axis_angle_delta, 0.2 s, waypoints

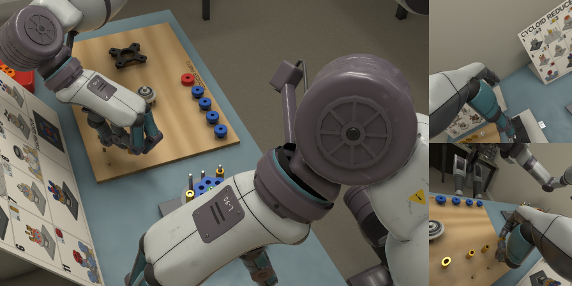R 706 -139 840, -8 7 -99, -71 70 10, 0, tips 24 44 133, 27 71 135, 9 55 79. L 734 276 1047, 0 0 -100, -100 0 0, 119, tips 22 14 152, 30 -130 154, 6 -130 154. Camera 824 529 1538, -27 -65 -72, -93 37 1

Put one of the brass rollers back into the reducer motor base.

right position: -0.2 0.8 3.6; rotation: 0.00 0.00 -1.00 0.5; gripper: 0.0; thumb: 0.0 0.5 -0.1; index: 0.0 -0.5 -0.2; middle: 0.0 0.1 -0.1
left position: 0.0 0.0 0.0
